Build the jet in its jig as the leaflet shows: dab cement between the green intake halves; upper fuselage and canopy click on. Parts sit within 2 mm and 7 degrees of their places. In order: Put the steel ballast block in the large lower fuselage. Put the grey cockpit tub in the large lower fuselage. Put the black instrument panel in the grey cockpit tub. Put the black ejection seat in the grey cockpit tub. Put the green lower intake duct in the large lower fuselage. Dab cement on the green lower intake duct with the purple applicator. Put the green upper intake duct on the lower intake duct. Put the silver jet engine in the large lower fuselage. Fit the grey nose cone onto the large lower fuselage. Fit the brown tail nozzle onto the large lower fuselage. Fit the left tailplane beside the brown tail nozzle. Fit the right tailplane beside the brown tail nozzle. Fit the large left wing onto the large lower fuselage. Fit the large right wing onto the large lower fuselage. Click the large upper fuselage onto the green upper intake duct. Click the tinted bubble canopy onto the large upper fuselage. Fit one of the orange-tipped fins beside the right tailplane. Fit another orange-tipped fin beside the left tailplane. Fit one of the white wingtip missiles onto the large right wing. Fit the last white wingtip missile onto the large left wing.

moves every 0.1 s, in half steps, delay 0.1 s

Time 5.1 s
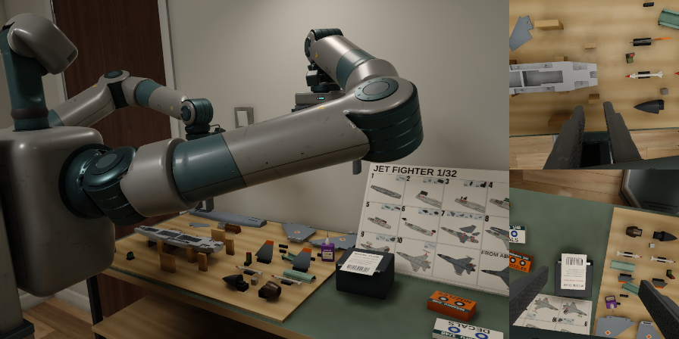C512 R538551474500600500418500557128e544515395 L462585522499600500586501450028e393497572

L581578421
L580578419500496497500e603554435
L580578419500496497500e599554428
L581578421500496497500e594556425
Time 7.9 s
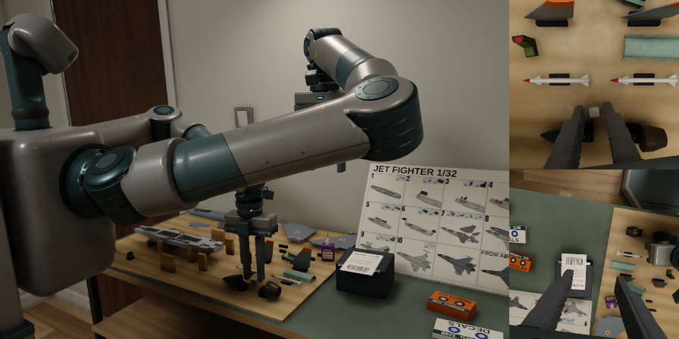C512 R538550474500600500418500557048e544515396 L493624493500600500589500455028e432525545

hold
hold
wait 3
L497498500500500500497
hold
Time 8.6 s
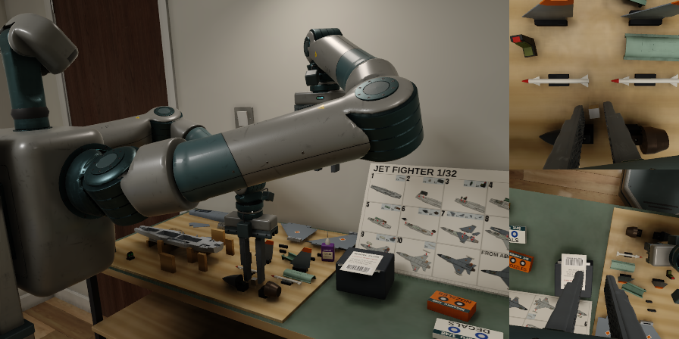C512 R538551474500600500418500557030e544515395 L493625493500600500589500455028e433526545

L497498500500500500497
L497498500500500500497
L497498500500500500497
L497498500500500500497
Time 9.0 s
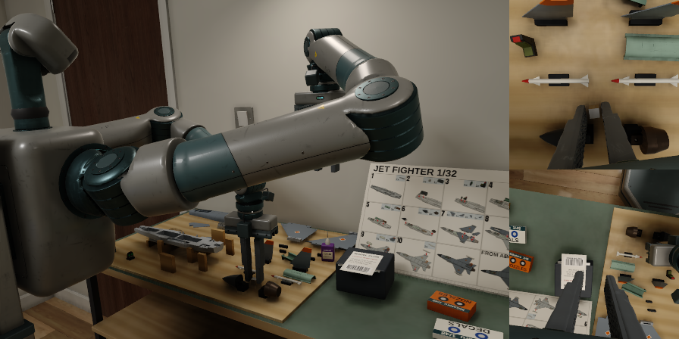C512 R538551474500600500418500557030e544515395 L493625493500600500589500455022e433526545

L497498500500500500497
L497498500500500500497
L497498500500500500497
L497498500500500500497
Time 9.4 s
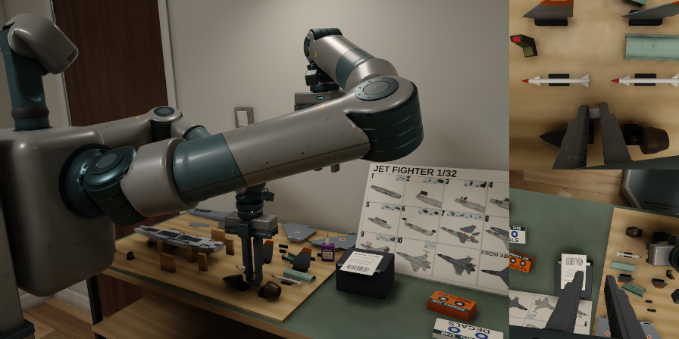C512 R538550474500600500418500557030e544515395 L493625493499600500589500455016e433526545

L497498500500500500497
hold
L497492500499500498497
L497480500
L497462500
